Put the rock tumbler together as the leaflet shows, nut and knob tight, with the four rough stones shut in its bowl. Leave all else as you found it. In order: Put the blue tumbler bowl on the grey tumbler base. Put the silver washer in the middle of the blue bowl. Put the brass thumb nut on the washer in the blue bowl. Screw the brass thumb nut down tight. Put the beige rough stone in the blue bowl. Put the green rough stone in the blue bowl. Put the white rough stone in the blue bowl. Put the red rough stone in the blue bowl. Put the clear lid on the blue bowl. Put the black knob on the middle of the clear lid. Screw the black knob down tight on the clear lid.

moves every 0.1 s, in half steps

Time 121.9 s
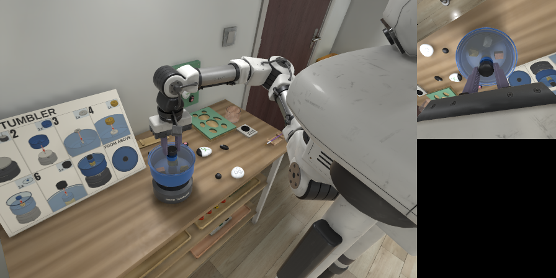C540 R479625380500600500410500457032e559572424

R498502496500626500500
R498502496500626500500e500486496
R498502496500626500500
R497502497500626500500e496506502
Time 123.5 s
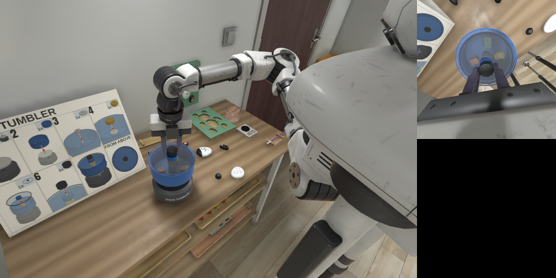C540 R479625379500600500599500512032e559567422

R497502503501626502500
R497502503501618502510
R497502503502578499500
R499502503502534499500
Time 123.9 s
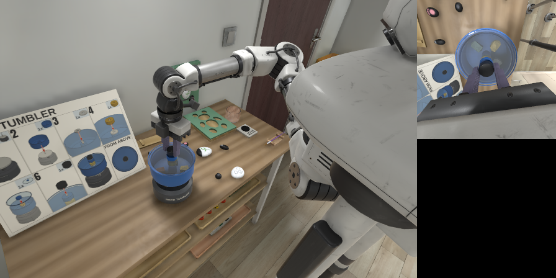C540 R479625380500600500580499441039e560561420

hold
R500500500501492502500
R500500500501450502500e499526512
R500500500500406500500
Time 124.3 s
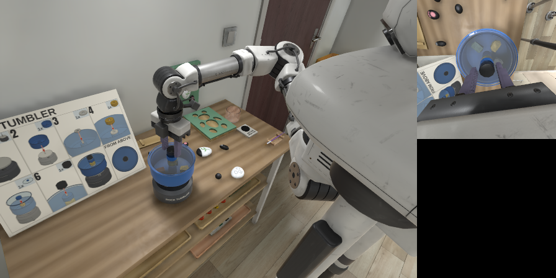C540 R479625380500600500585500448042e560562420

R500500500500380500500
R500500500500376500500
R500500500500374500500
R500500500500374500500e488548512
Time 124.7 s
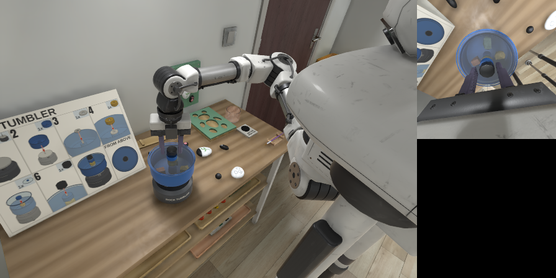C540 R479625380500600500598500518042e559571423

R500502500500374500500
R500502500500374500500
R500500500500374500500
R500498500500374500500
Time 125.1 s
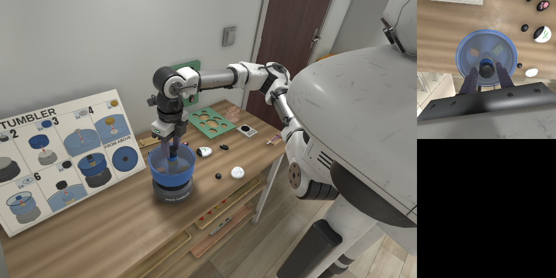C540 R479625380500600500540500592042e557579425

R500500500500374500500e497502499
R500500500500374500500
R500500500500374500500e504488498
R500500500500374500500e500498500
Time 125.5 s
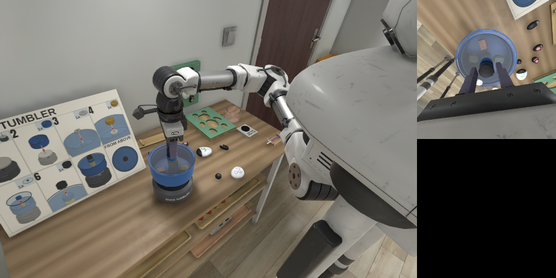C540 R479625380500600500455500590042e556581425

R500500500500374500500
R500500500500374500500e500500500
R500500500500374500500e502496499
R500498500500374500500
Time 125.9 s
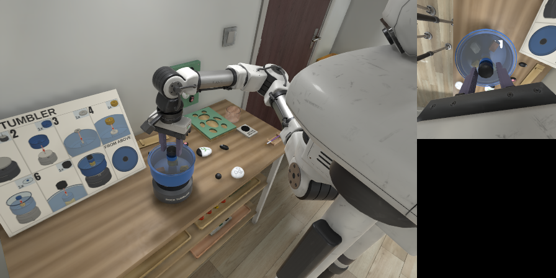C540 R479625380500600500403500524042e556580425

R500500500500374500500e500500500
R498502501500374500500e500500500
R500500500500374500500e502494499
R499500498500374500500e502494499
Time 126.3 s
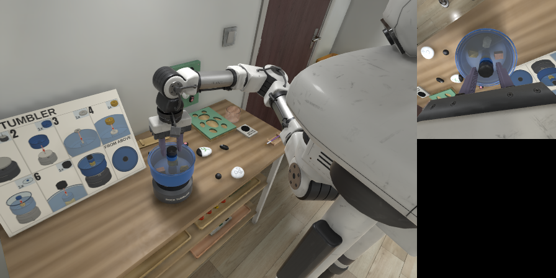C540 R479625380500600500419500441042e556581425

R500498500500374500500
R502500499500374500500e500500500
R500500500500374500500e500500500
R501500502500382500460
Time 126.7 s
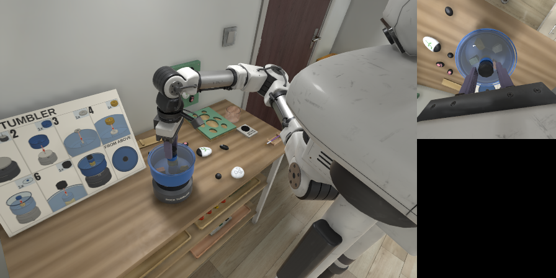C540 R479625380500600500493500400042e556580425

R500500500500422500460
R500500500500466500460
hold
R500500500500500500464
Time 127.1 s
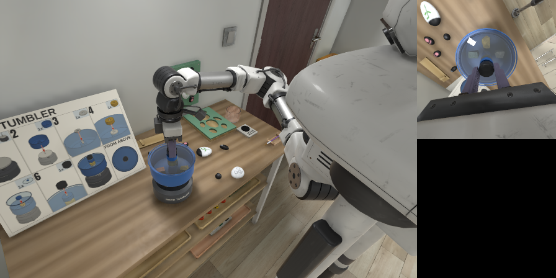C540 R479625380500600500528500404033e556583426

hold
hold
hold
R500500500500548500500
R500500500500596500500
